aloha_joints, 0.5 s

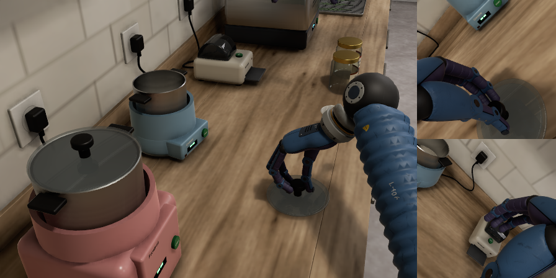R joints 116 35 -75 101 76 -97 64, 725 -86 302, 0 0 -100, 100 0 0, 116, tips 15 -27 139, 23 111 142, 6 111 142, -11 111 137. L joints 68 56 -44 127 56 -96 55, 647 280 44, 1 0 -100, -100 0 -1, 26, tips 14 -24 145, 24 -64 142, 6 -65 143, -10 -58 137. Torso joints 253. Camera 560 983 606, 31 -78 -55, -94 -35 -4
[1.194, 0.980, -0.770, 2.216, 0.977, -1.684, 0.952, 0.22, 0.014, -0.024, 0.145, 0.024, -0.064, 0.142, 0.006, -0.065, 0.143, -0.010, -0.058, 0.137, 2.032, 0.604, -1.308, 1.766, 1.331, -1.697, 1.113, 1.00, 0.015, -0.027, 0.139, 0.023, 0.111, 0.142, 0.006, 0.111, 0.142, -0.011, 0.111, 0.137, 0.253]

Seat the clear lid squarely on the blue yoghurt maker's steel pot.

[1.373, 0.860, -0.770, 2.066, 1.037, -1.797, 0.894, 0.09, 0.018, -0.042, 0.144, 0.021, -0.051, 0.138, 0.006, -0.055, 0.139, -0.010, -0.058, 0.137, 2.032, 0.604, -1.308, 1.766, 1.331, -1.697, 1.113, 1.00, 0.015, -0.027, 0.139, 0.023, 0.111, 0.142, 0.006, 0.111, 0.142, -0.011, 0.111, 0.137, 0.253]
